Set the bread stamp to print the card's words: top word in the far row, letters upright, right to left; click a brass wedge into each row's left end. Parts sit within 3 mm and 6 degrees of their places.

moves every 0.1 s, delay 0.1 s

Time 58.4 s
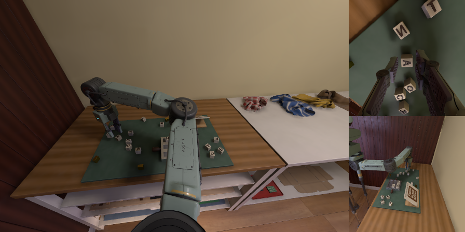C538 R420612359500600500548500588031e506565335

R500516500
R500514500
R500508500
hold
hold
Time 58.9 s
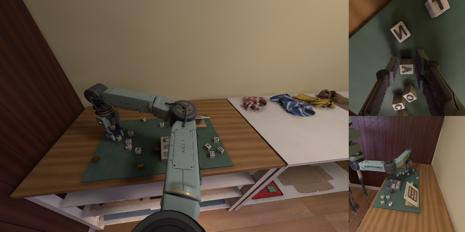C538 R420617358500600500548500588031e507567335

R500500500500500500469
hold
hold
hold
hold
hold
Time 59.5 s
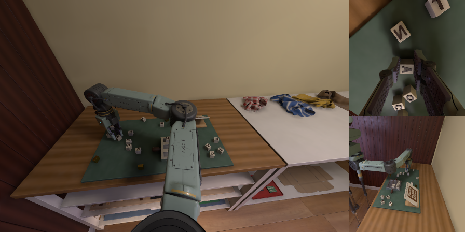C538 R420618358500600500548500588023e507567335

hold
hold
R500497500
R500484500
R502471499500499500500
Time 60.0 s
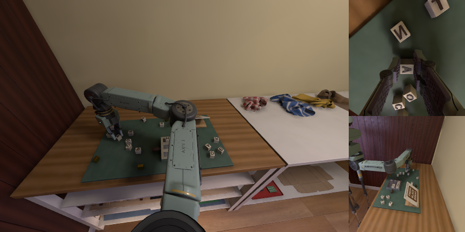C538 R420615358500600500548500588023e507566335

R516470496500496500500
R533477493500492500500
R549484490500489500500e548483486
R556488487500487500500e553484482
R560491486499486499500
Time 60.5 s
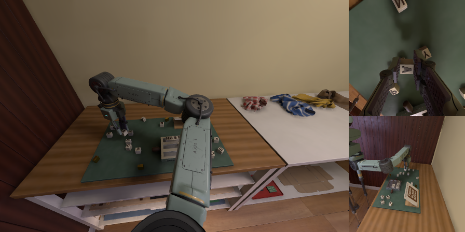C538 R438603354499600501534499594023e524558330

R561494486499486499500
R563497486499486499500e556496470
R562498486499486500500e555493464
R561499486499486500500
R562502486499485499500e549502459
